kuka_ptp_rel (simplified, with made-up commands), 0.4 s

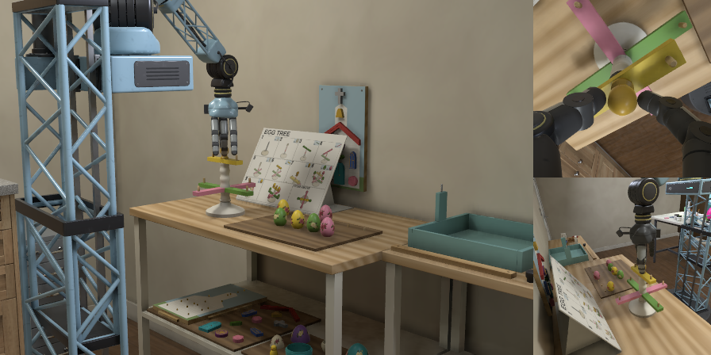R joints -63 66 -36 86 50 44 127, 638 481 228, 1 0 -100, -51 -86 -1, 33, tips 0 -29 176, 30 114 165, 0 27 178, -30 114 165. Torso joints 863. Camera -668 -1558 527, 58 80 -16, 81 -59 -1

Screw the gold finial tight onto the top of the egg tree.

PTP_REL {A1 4.72, A2 -2.66, A3 7.50, A4 0.04, A5 -9.06, A6 -3.61, A7 -23.01}
GRIP(33.3)
SET_index({index_x 0.0, index_y 3.4, index_z -3.7})
SET_ring({ring_x 0.0, ring_y 4.6, ring_z -3.6})
SET_torso({t1 1.8})
